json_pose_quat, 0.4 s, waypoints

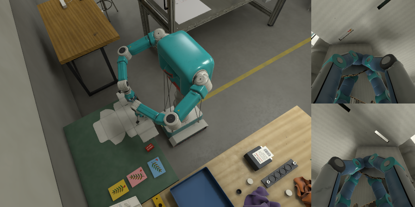R 452 -65 60, -12 15 -98, -98 11 14, 0, tips 0 -5 121, 8 0 122, 0 8 123, -8 0 123. L 449 93 60, -11 -15 -98, 99 10 -13, 0, tips 0 5 122, 7 0 122, 0 -8 123, -8 0 124. Base. Camera 593 815 1396, -18 -48 -86, -87 49 -9
{"right": {"position": [0.452, -0.065, 0.060], "rotation": [0.002, -0.661, 0.744, 0.097], "gripper": 0.000, "thumb": [0.000, -0.005, 0.121], "index": [0.008, 0.000, 0.122], "middle": [0.000, 0.008, 0.123], "ring": [-0.008, 0.000, 0.123]}, "left": {"position": [0.449, 0.093, 0.060], "rotation": [0.007, 0.665, 0.741, -0.092], "gripper": 0.000, "thumb": [0.000, 0.005, 0.122], "index": [0.007, 0.000, 0.122], "middle": [0.000, -0.008, 0.123], "ring": [-0.008, 0.000, 0.124]}, "base": [0.000, 0.000, 0.000]}

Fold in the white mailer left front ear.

{"right": {"position": [0.461, -0.089, 0.061], "rotation": [0.082, -0.472, 0.878, -0.017], "thumb": [0.000, 0.017, 0.103], "index": [-0.026, 0.000, 0.091], "middle": [0.000, -0.027, 0.091], "ring": [0.027, 0.000, 0.091]}, "left": {"position": [0.460, 0.116, 0.059], "rotation": [0.089, 0.473, 0.876, 0.027], "thumb": [0.000, -0.018, 0.104], "index": [-0.026, 0.001, 0.092], "middle": [0.000, 0.026, 0.091], "ring": [0.029, 0.000, 0.089]}}
